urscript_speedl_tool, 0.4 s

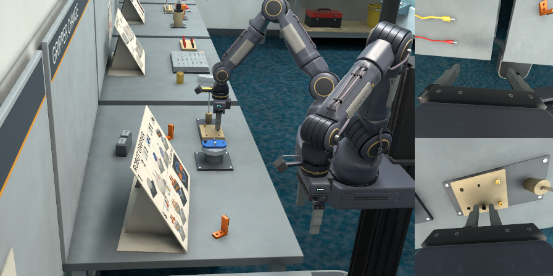R 85 874 1936, 0 100 0, 3 0 100, 22. L 278 714 1072, 0 100 0, -11 0 99, 110. Base. Camera 921, 2 43 90, 100 -5 0

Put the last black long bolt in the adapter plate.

speedl(in_tool([-0.001, 0.000, 0.011, 0.01, 0.01, 0.00]), a=5) # right
rq_move(203) # right
speedl(in_tool([0.000, 0.000, 0.000, 0.00, 0.00, 0.00]), a=5) # left
rq_move(0) # left
set_base([0.000, 0.000, 0.000])
